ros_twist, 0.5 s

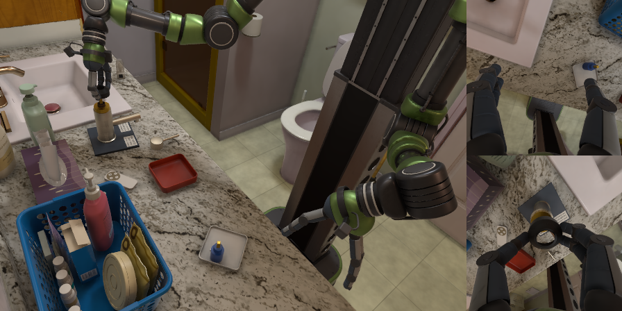R 611 -467 196, -1 -2 -100, -63 -78 2, 43, tips 0 -30 144, 12 31 146, -12 29 146. L 479 299 215, 34 0 -94, 24 -97 9, 126, tips 0 75 145, 12 -74 147, -12 -74 147. Base. Camera 885 431 776, -52 -53 -67, -78 61 13

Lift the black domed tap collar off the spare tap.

right_twist: {linear: {x: -0.184, y: -0.077, z: -0.070}, angular: {x: 0.00, y: 0.00, z: 0.00}}
right_gripper: {position: 0.029}
right_thumb: {thumb_x: 0.000, thumb_y: 0.000, thumb_z: 0.000}
right_index: {index_x: 0.000, index_y: 0.000, index_z: 0.000}
right_middle: {middle_x: 0.000, middle_y: 0.000, middle_z: 0.000}
left_twist: {linear: {x: -0.001, y: -0.001, z: 0.000}, angular: {x: 0.00, y: 0.00, z: 0.00}}
left_gripper: {position: 0.126}
left_thumb: {thumb_x: 0.000, thumb_y: 0.000, thumb_z: 0.000}
left_index: {index_x: 0.000, index_y: 0.000, index_z: 0.000}
left_middle: {middle_x: 0.000, middle_y: 0.000, middle_z: 0.000}
cmd_vel: {linear: {x: 0.000, y: 0.000}, angular: {z: 0.000}}
